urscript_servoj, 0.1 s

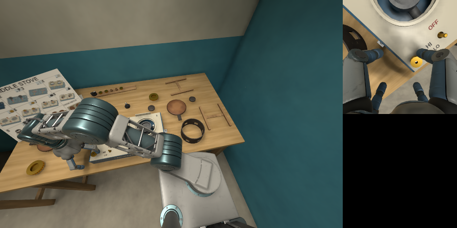R joints -58 -16 36 84 0 60 -108, 277 569 74, 0 -1 -100, -100 -2 0, 110, tips 0 -65 157, 65 0 157, 0 64 157, -65 0 157. Torso joints 595. Base. Head -11 55. Camera 12 150 706, 56 -11 -82, -18 -98 0
servoj([-1.0047, -0.2782, 0.6277, 1.4685, 0.0032, 1.0511, -1.8767])
rq_move(79)
set_thumb([0.000, -0.065, 0.157])
set_index([0.065, 0.000, 0.157])
set_middle([0.000, 0.064, 0.157])
set_ring([-0.065, 0.000, 0.157])
set_torso([0.595])
set_base([0.000, 0.000, 0.0000])
set_head([-0.1858, 0.9605])

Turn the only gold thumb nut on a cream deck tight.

servoj([-1.0099, -0.2795, 0.6260, 1.4695, 0.0015, 1.0515, -1.8640])
set_index([0.066, 0.000, 0.157])
set_middle([0.000, 0.065, 0.157])
set_base([0.000, 0.000, 0.0011])
